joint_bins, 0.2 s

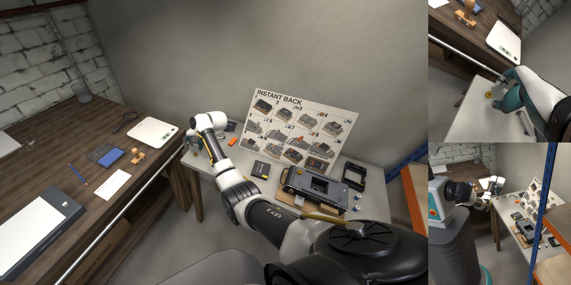R joints 36 4 70 21 -73 -30, 620 -207 915, 0 0 -100, 88 48 0, 34, tips 15 22 125, 24 71 125, 7 71 125, -10 40 66, -21 39 60. Torso joints 433. Base. Head -26 46. Camera 67 -38 1537, 63 -30 -72, -44 -90 0

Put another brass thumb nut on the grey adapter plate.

130 128 123 130 129 123 91 128 128 128 128 128 128 128 128 128 128 128 128 128 128 128 128 128 128 128 128 128
